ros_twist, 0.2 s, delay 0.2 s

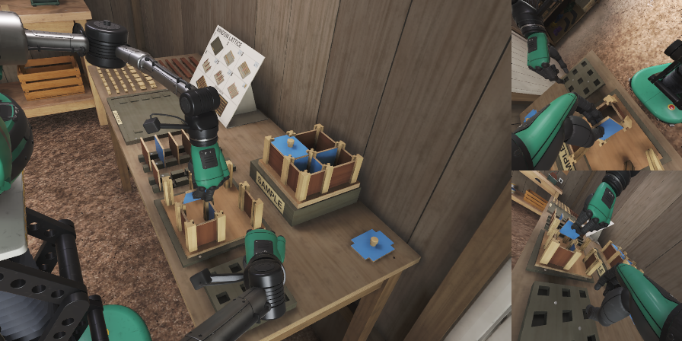R 442 -254 112, 18 30 -94, 46 82 35, 19, tips 15 23 125, 15 71 125, 6 43 74, -10 41 66, -21 39 59. L 400 -51 162, 0 43 -90, 2 90 43, 1, tips 15 -38 124, 24 -55 125, 6 -55 125, -10 -42 56, -22 -41 51. Base. Camera 190 -638 703, 42 67 -61, 87 -48 6

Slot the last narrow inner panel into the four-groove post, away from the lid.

right_twist: {linear: {x: 0.000, y: 0.000, z: 0.000}, angular: {x: 0.00, y: 0.00, z: 0.00}}
right_gripper: {position: 0.019}
right_thumb: {thumb_x: 0.000, thumb_y: 0.000, thumb_z: 0.000}
right_index: {index_x: 0.000, index_y: 0.000, index_z: 0.000}
right_middle: {middle_x: 0.000, middle_y: 0.000, middle_z: 0.000}
right_ring: {ring_x: 0.000, ring_y: 0.000, ring_z: 0.000}
right_little: {little_x: 0.000, little_y: 0.000, little_z: 0.000}
left_twist: {linear: {x: 0.002, y: 0.054, z: 0.010}, angular: {x: -0.71, y: 0.01, z: 0.04}}
left_gripper: {position: 0.000}
left_thumb: {thumb_x: 0.000, thumb_y: 0.000, thumb_z: 0.000}
left_index: {index_x: -0.004, index_y: 0.005, index_z: -0.009}
left_middle: {middle_x: 0.000, middle_y: 0.000, middle_z: 0.000}
left_ring: {ring_x: 0.002, ring_y: -0.007, ring_z: -0.008}
left_little: {little_x: -0.004, little_y: -0.009, little_z: -0.003}
cmd_vel: {linear: {x: 0.000, y: 0.000}, angular: {z: 0.00}}
